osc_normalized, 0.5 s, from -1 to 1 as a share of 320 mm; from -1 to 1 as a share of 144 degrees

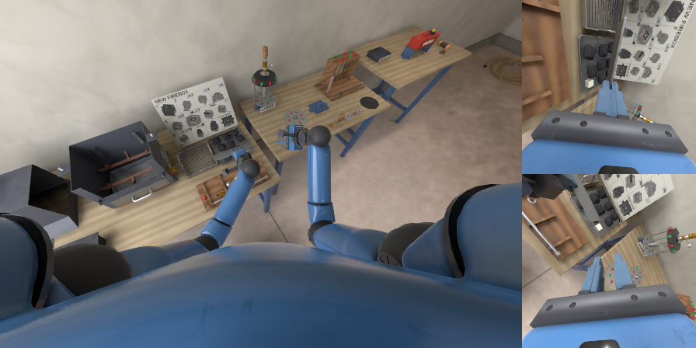R 592 -121 309, 59 42 -69, 77 -2 64, 23. L 595 91 204, 74 34 -58, 54 19 82, 3. Base. Camera 96 -4 905, 48 -3 -88, -6 -100 0

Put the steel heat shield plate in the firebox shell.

[0.000, 0.000, 0.000, 0.000, 0.000, 0.000, 0.52, 0.090, 0.240, 0.339, -0.030, 0.048, -0.048, 1.00, 0.000, 0.000, 0.000]
